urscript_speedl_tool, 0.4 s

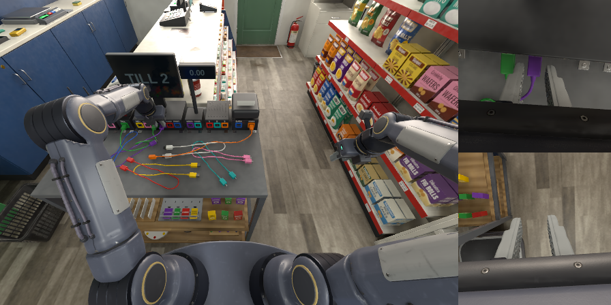R 382 495 367, 0 94 34, 100 0 1, 31. L -320 562 609, 0 94 35, 100 0 1, 26. Base. Head 0 52. Camera 1505, 0 79 62, 100 0 0

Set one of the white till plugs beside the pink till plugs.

speedl(in_tool([-0.001, 0.000, -0.001, 0.00, 0.00, 0.00]), a=5) # right
rq_move(183) # right
speedl(in_tool([-0.056, 0.038, -0.063, 0.38, 0.01, -1.03]), a=5) # left
rq_move(188) # left
set_base([-0.001, 0.000, 0.001])
set_head([0.00, 0.00])
